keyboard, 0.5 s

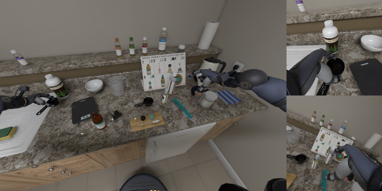R 281 333 423, -34 90 27, -15 -34 93, 78, tips 15 0 124, 23 91 126, 6 94 125, -10 40 67, -21 39 59. L -630 500 436, 41 87 28, 56 0 -83, 57, tips 15 -11 124, 24 -83 125, 6 -82 125, -10 -43 56, -22 -41 51. Base. Head -3 45. Camera 1516, 0 71 71, 100 0 0

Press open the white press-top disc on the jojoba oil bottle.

R> a51 f32 w27 k10 e9 j14 x16 thumb 0 2 0 index -1 -2 0 middle 1 -3 0 ring 0 0 -2 little -1 1 0 L> x15
